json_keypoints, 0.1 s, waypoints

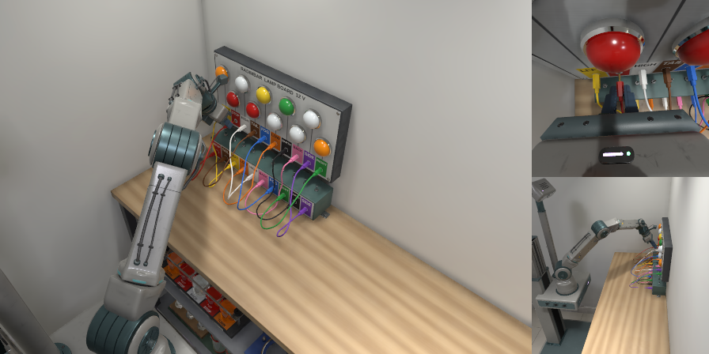R 678 374 166, 57 0 -82, 1 -100 0, 12. Base. Camera -45 -487 960, 53 51 -68, 69 -72 1
{"arm": {"points": [609.9, 373.4, 264.4, 678.3, 390.1, 165.8, 678.6, 357.8, 165.9]}, "base": [0.0, 0.0, 0.000]}

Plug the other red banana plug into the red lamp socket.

{"arm": {"points": [620.1, 373.0, 264.5, 688.4, 384.7, 166.0, 688.7, 364.4, 166.0]}, "base": [-0.1, 0.0, 0.000]}
